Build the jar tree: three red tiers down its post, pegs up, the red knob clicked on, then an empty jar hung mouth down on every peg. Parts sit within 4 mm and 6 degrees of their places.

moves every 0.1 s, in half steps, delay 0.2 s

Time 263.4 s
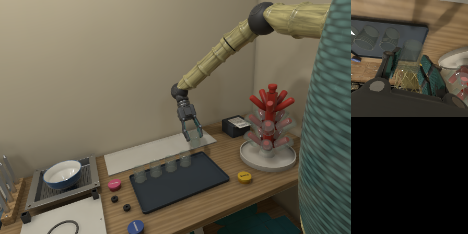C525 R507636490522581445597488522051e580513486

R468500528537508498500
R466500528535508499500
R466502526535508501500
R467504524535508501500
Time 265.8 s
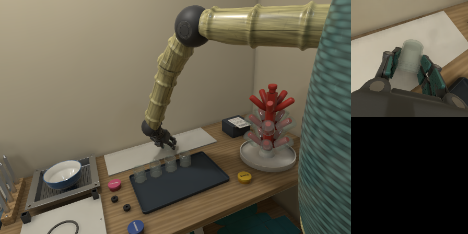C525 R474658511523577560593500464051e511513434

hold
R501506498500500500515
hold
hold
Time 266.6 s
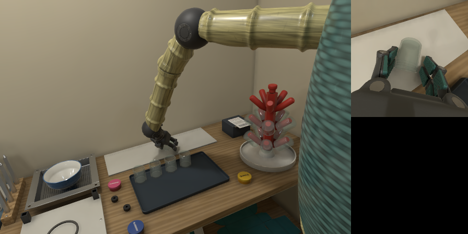C525 R474659511523576560593500464066e511514433

R504498507477500508500
R505500509470500511500
R505502511466500514500
R503502512466500514500
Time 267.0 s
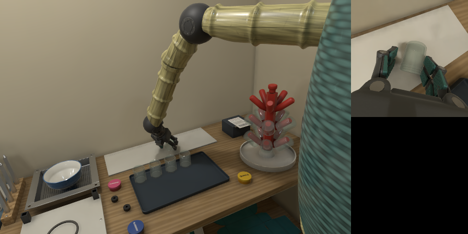C525 R475658511520583552593500464066e516511441

R503500510464500514500
R503502510464500514500
R505502511464500514500
R505504511464500514500
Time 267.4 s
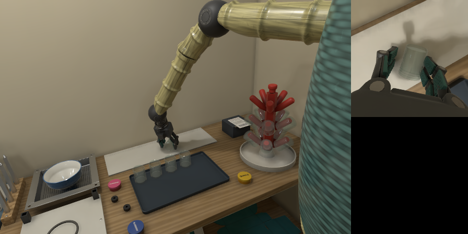C525 R475659514512595530593499464066e534510459

R503502512464500514500
R505502509466500514500
R505502509468500513500
R503502510474500511500
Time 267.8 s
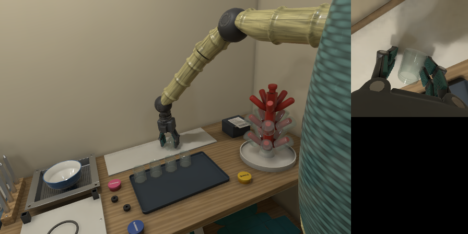C525 R476659516503600504593499464066e552519473

R502502506484500509500
R501500502491500505500
hold
hold
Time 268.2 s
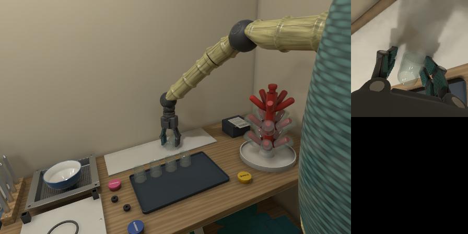C525 R477660518495599486593500464066e562528478

hold
R502500499500500500475
hold
R499500498
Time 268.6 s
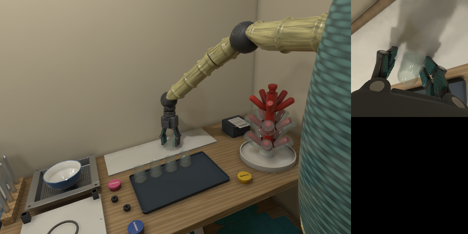C525 R477660518494599484593500464066e562529478

hold
hold
hold
hold
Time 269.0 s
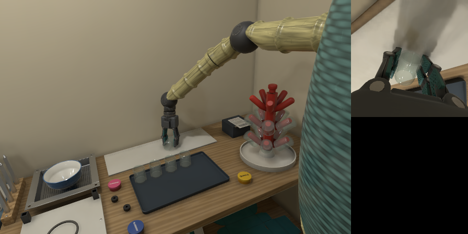C525 R477660518494599484593500464050e562529478

R500486500
R500472500e510484507
R502462499502500493500
R508458498504498484500
R518458497508498475500
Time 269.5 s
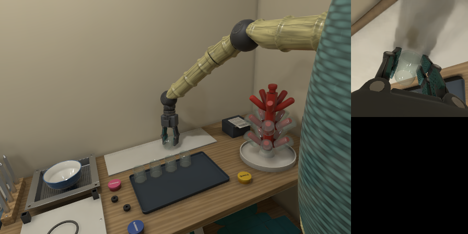C525 R477658518494599484593500465050e563527479

R532462497512498468500
R548458499513498465500
R558452498513498463500
R566448498513498463500
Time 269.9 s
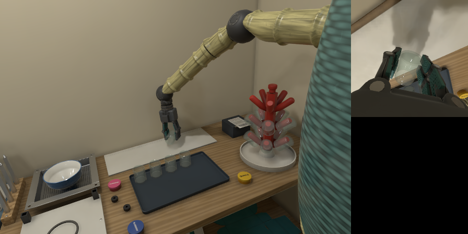C525 R482649518511599490593486465050e558518476

R574444498515500463500
R579440499515500463500
R583438500513500463500
R587436499513500463500e493442481
